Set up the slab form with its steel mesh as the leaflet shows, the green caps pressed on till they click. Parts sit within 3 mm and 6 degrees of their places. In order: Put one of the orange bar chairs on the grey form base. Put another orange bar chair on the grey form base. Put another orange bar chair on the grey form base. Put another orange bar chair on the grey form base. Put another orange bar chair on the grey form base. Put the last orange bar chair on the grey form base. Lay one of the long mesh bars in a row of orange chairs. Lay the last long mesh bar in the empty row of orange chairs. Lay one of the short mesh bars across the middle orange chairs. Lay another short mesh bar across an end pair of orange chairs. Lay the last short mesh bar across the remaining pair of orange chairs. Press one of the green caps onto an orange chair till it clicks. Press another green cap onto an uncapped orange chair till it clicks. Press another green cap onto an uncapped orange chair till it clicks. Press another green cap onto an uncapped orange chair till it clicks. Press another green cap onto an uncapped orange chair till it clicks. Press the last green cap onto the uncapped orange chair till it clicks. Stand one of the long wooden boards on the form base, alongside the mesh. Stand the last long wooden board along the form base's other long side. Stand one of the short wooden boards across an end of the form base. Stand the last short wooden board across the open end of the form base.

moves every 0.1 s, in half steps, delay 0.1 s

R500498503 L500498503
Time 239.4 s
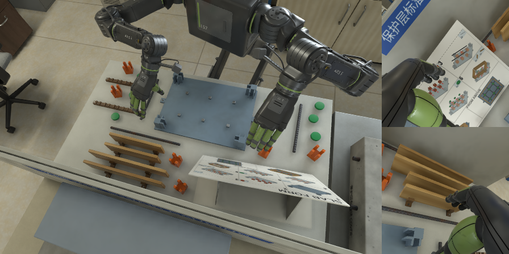C563 R445684364500600500442500419096t515488623i521606624m504606625r487607622l472604602e406650439 L536654323500600501558499582096t515512623i521394624m504394625r487393622l472396602e608651361

hold
Li501500500r500511501l500502501
Li502500500m501500500r500542494l502524507
Li502500500m502500500r502563467l506554496
Lr503551448l507561468
Ll505539455
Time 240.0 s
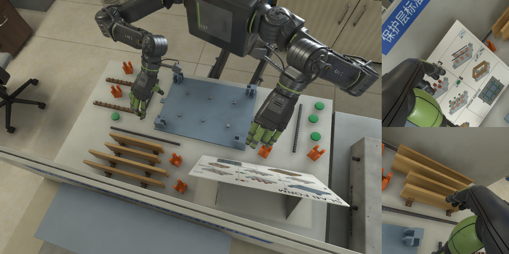C563 R445684364500600500442500419096t515488623i521606624m504606625r487607622l472604602e406650438 L536654323500600501558499582096t515512623i523395624m505394625r488437613l474423609e608651361

Ll501511465
L498496503l500499484
Lt500499500i501501500m500501500r500499495l500499494
R493498510500490500500 L507500507t500488501i501515501m500512500l501500497
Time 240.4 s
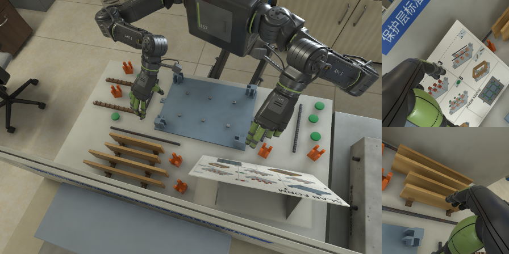C563 R445684364500600500442500419096t515488623i521606624m504606625r487607622l472604602e406650438 L536654323500600501558499582096t515512623i523394624m506394625r490461571l478461563e608651361

R486498522500476500500 L523506512i500515501
R476496540500468500500 L538522520t500486501i500513500m500512500
R467496553498466499500 L547544524t500488500i500512500m500512500
R457496566498464499500 L546566521497498500500t500487500i500505500m500512500
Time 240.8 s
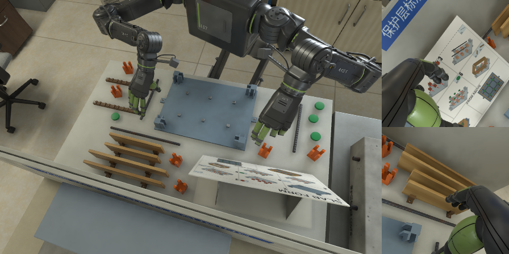C563 R443683368500600500454500411096t515488623i521606624m504606625r487607622l472604602e402651445 L541657325500600501558499582077t515500624i524410625m506406625r490460566l479461560e614651365

R452496574500464500500 L539584518t500494500i500505500m500510500
R449496577500466500500 L529594514t500495500i500504500
R446496577500466500500 L521598508t500498500i500502500m500501500
R446496577501464498500 L515600506500498500500t500492500i500504500m500502500r500500498l500499498
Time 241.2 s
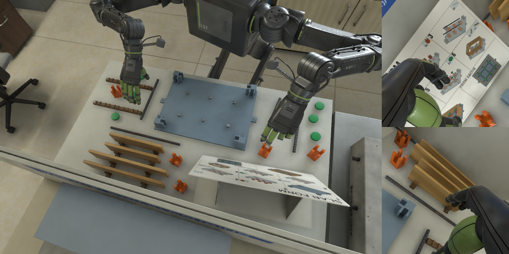C563 R433683383500600499478499402096t515488623i521606624m504606625r487607622l472604602e393655466 L549674328500600500557500582056t515489624i524418625m506419625r490460566l479461560e627647383

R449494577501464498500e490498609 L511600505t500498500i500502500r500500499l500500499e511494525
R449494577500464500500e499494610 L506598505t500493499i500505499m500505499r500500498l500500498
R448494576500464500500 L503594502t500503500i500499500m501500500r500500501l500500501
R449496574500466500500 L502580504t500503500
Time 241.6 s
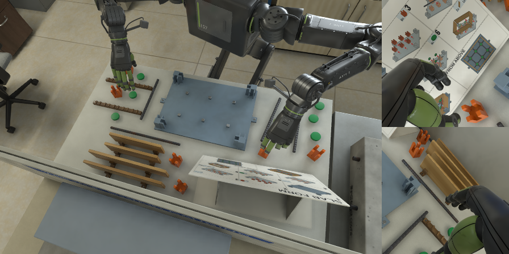C563 R422682400500600499505499400096t515488623i521606624m504606625r487607622l472604602e390655491 L552696329500600500556500583047t515484624i524422625m506421625r490460565l479461559e630645390

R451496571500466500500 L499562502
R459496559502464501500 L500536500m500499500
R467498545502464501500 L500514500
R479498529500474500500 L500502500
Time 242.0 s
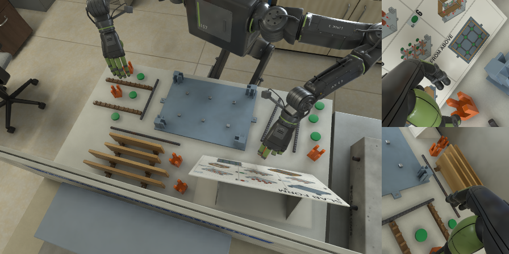C563 R412681414500600499530499405096t515488623i521606624m504606625r487607622l472604602e393655508 L552710330500600500556500583051t515486624i524420625m507420625r490460566l479461560e630645388

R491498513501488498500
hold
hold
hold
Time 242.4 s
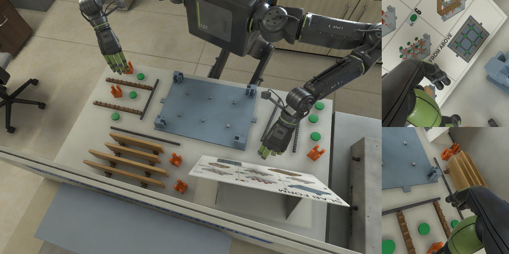C563 R409681418501600500541499409096t515488623i521606624m504606625r487607622l472604602e394655510 L552710330500600500556500583051t515486624i524420625m507420625r490460566l479461560e630645388

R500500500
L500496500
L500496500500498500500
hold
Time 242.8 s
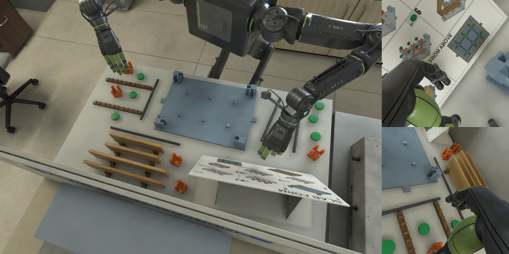C563 R409681418501600500541499409096t515488623i521606624m504606625r487607622l472604602e394655510 L552710330500600500556500583051t515486624i524420625m507420625r490460566l479461560e630645388

hold
L507488507502500497500
L518478516506502495500
L537478531509502494500
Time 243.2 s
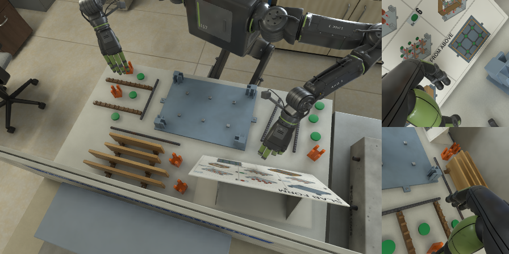C563 R409681418501600500541500409096t515488623i521606624m504606625r487607622l472604602e394655510 L553709330501600501555499583051t515486624i524420625m507420625r490460566l479461560e630645389

L553486546509500494500
L564496554509500494500
L564508554510500493500e517470572
L548520540510500493500e508484543
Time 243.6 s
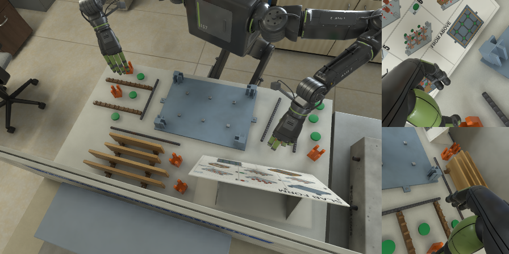C563 R409681418501600500541500409096t515488623i521606624m504606625r487607622l472604602e394655510 L564706339505600507556491583051t515486624i524420625m507420625r490460566l479461560e634638400

L528526523509500494500
L511520508
L503508502
hold
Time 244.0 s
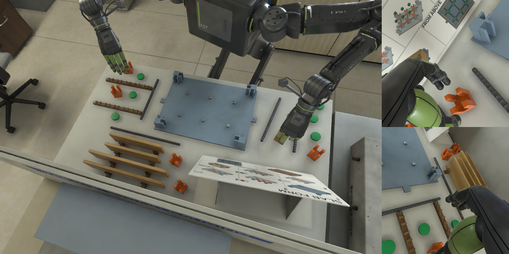C563 R409681418501600500541499409096t515488623i521606624m504606625r487607622l472604602e394655510 L571711345509599513555484582052t515486624i524420625m507420625r490460566l479461560e635636406

hold
L497514500
L497532500501502498500
L498542499
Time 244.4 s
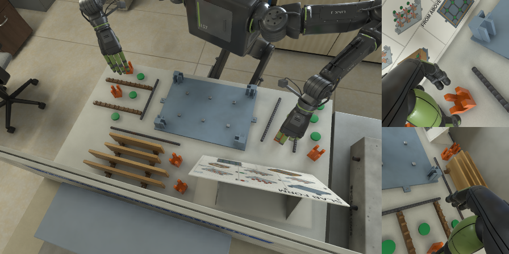C563 R409681418501600500541499409096t515488623i521606624m504606625r487607622l472604602e394655510 L571712345509599513555484582052t515486624i524420625m507420625r490460566l479461560e635636406

L501544498500500500500t500499500
L500540500t500494500i500503500m500503500r500500499l500500499
L500532500t500495500i500505500m500505500r499500500l500501500
L500520500t500495500i500505500m500505500l501500500
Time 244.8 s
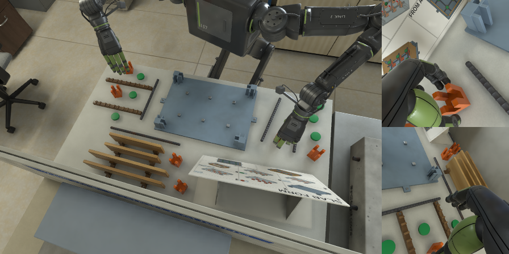C563 R409681418501600500541500409096t515488623i521606624m504606625r487607622l472604602e394655510 L571721345509599513556484581050t515485624i524420625m507420625r490460566l479461559e634637401

L500512500t500496500i500505500m500505500l500500501
Lt500496500i500505500m500505500
Li500505500m500505500r501500500
Lt500496500i500505500m500505500
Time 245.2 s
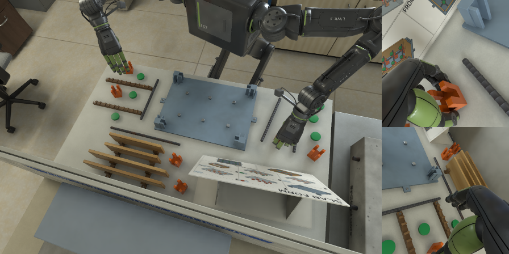C563 R409681418501600500541499409096t515488623i521606624m504606625r487607622l472604602e394655510 L571725345509599513556484581037t515479624i524427625m507427625r489460566l478461560e633638400

Lt500501500i500505500m500505500
Lt500497499i500502499m500501499
Lt501489498i499503499m500503498r500500498l501500498
L497496500t501481496i499505499m499505498r500500497l501500497
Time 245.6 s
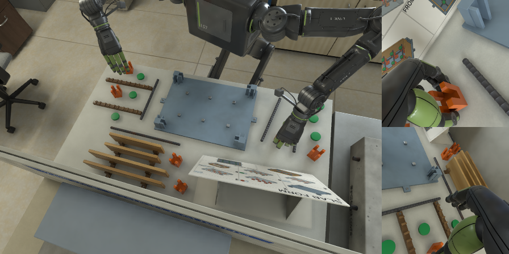C563 R409681418501600500541499409096t515488623i521606624m504606625r487607622l472604602e394655510 L571725345509599513556484581034t515480625i524431626m507431626r490460566l478461560e634638400

L497482500500506500500t501482496i499507499m499507498
L493464503500512500500i499509498m499509497r500500497l501500497
L477450508500522500500i499511497m500510497r500500497e501498508
L455444514500532500500l500500498e500508497
